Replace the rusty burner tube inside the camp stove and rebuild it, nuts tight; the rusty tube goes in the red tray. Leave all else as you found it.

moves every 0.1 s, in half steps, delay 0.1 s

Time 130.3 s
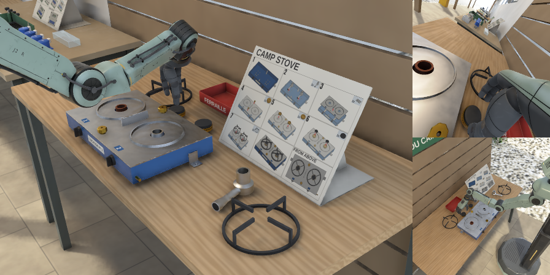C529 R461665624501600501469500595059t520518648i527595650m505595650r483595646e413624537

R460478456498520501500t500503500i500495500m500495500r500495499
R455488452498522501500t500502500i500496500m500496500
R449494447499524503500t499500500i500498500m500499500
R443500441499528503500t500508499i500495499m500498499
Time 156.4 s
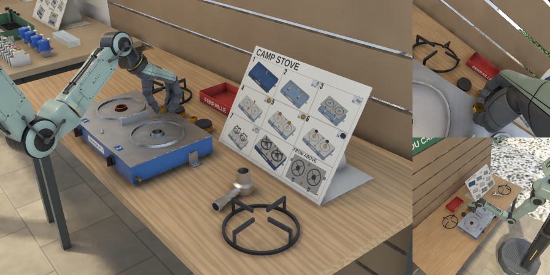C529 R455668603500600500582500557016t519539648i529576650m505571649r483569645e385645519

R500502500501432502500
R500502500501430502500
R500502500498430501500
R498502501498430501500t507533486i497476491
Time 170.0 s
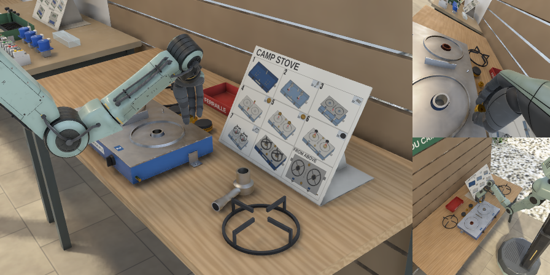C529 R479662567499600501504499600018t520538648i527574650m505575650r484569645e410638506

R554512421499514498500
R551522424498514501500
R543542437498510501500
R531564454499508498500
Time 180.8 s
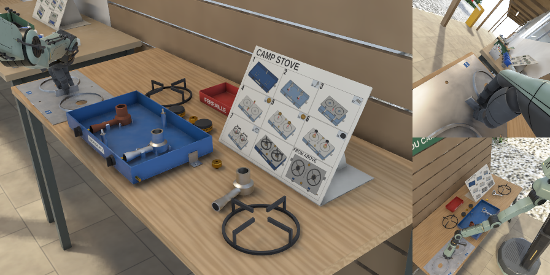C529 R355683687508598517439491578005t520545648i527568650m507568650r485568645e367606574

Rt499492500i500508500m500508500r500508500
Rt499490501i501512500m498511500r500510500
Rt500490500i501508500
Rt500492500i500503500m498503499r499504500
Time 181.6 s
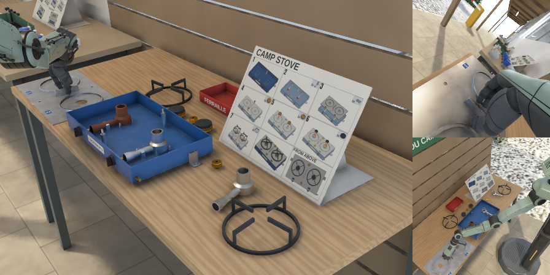C529 R355679687508598517439491579035t519527649i527581650m505582650r484582645e367609572

R521452474501504502500t500501500m500502500
R534464461499508503500t500498500i500504500m500504500r500504500
R547480451499512503500t500494500i500507500m500507500r500507500
R555488442499512504500i500507500m500507500r500507500
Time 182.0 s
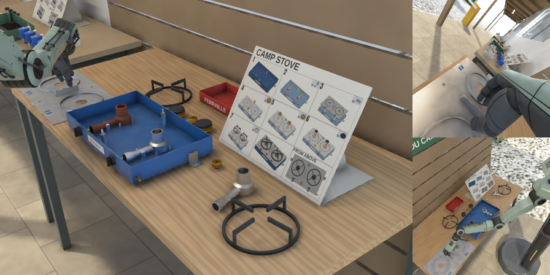C529 R362671679508598517444490582043t519525648i527587650m505587649r484588645e370621562

R562490433497514505500
R568490427497516505500
R570490424498516507500
R569490422498516507500
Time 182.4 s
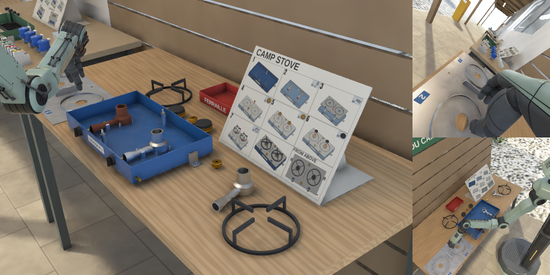C529 R376668663505598517454488588050t519522648i527591650m505591650r484592645e374633547

R571490422497516505500
R572490424497516505500
R570490424497516505500
R570490424496516506500
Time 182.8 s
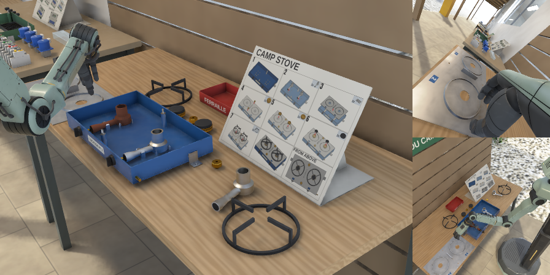C529 R391666646503599516466486593051t519522648i527591650m505591650r484592645e377640534

R572490424496518506500
R572490424497518505500
R569490422497516505500
R568490425497516505500
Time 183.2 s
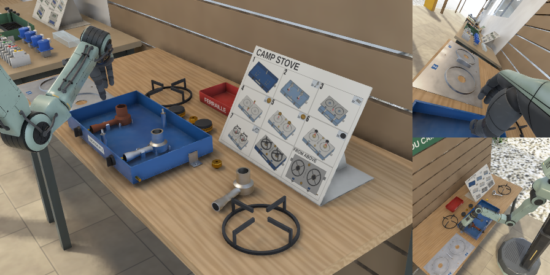C529 R407663629501599515479486597051t519522648i527591650m505591650r484592645e380644523

R567490429497516505500
R559492436497514505500
R544494454499510503500
R527498472498506501500
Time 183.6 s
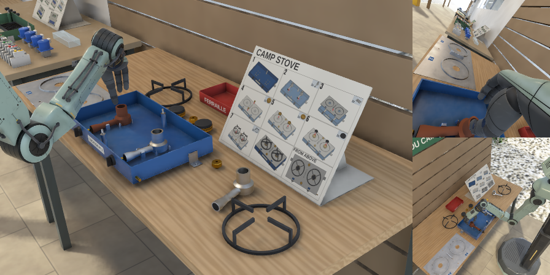C529 R419661615499599515490485598051t519522648i527591650m505591650r484592645e382646516

R513500487
hold
hold
hold
R500514500
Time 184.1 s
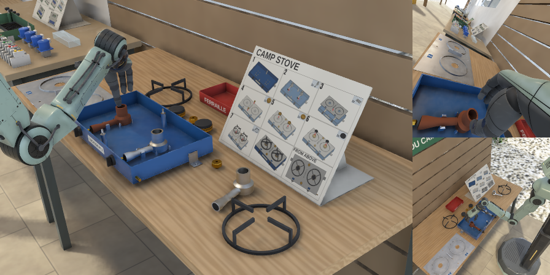C529 R421661614499599514491486599051t519522648i527591650m505591650r484592645e382646515

R500530500t500503500i500499500m500499500r500499500
R500538500t500506500i500495500m500495500r500495500
R500536500t500509500i500492500m500492500r500492500
R500534500t500510500i500490500m500490500r500490500
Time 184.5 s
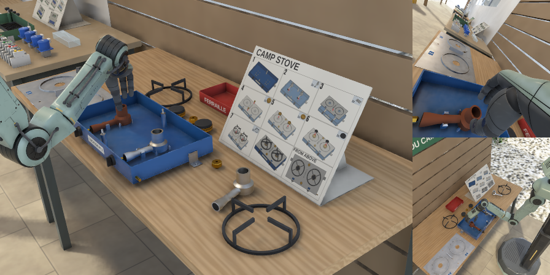C529 R421667614499599514491486599043t519526648i527588650m505588650r484589645e380647513

R500528500t500510500i500490500m500490500r500490500
R500516500t500506500i500489500m500489500r500489500
R500506500t501504499i500498499m500500499r500497500
Rt502516495i499493497m500499498
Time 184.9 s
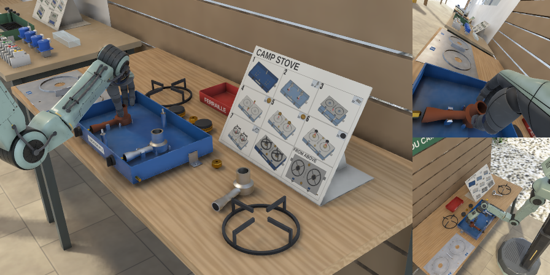C529 R421672614499599514491486599029t519531649i528580651m505579651r484575645e380648512

Rt503528490i499487495m500495497
Rt503529490i499483495m500492497
Rt503528491i500481495m501490497r500499500
R500498500r500498500
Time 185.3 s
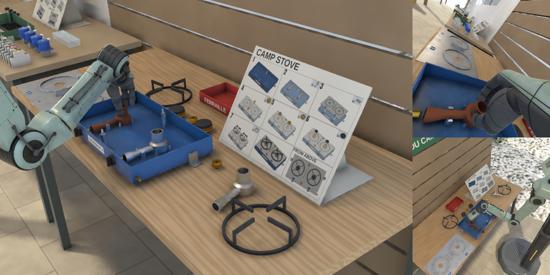C529 R421672614499599514491486599027t520535648i527581650m505581649r484577645e379648512

R500480500
R501458502t502527490
R501434502
R500424500t502525492i498483495m500491497
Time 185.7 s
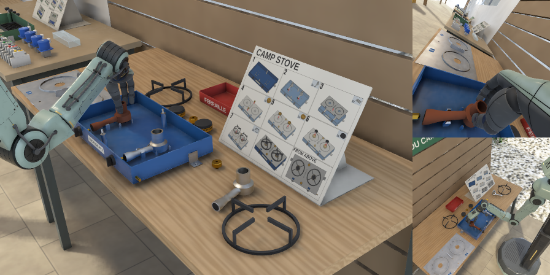C529 R421666614499599514491486599027t519535648i529581650m505580650r484575645e381647514

R500436500t504526491i498482494
R500454500t504528490
R500476500
hold
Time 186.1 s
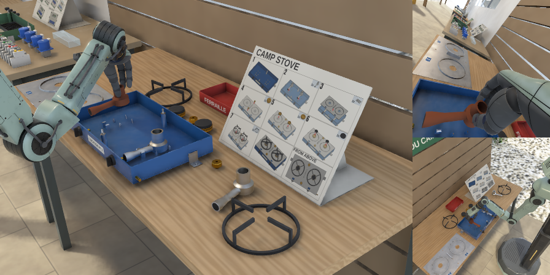C529 R421654614499599514491486599027t518535648i528581650m505580649r484575645e384645518

hold
hold
B501500500
B509500500
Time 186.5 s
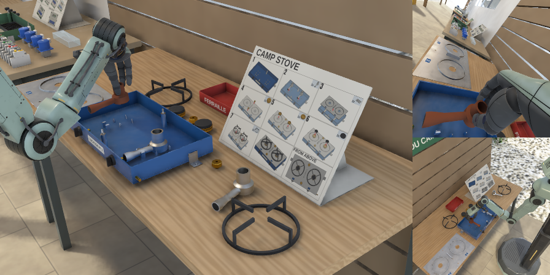C529 R421653614499599514491486599027t518535648i528581650m505580649r484575645e384645518

B522500500
B532500502
R508504504499500503500 B533500504
B525500504
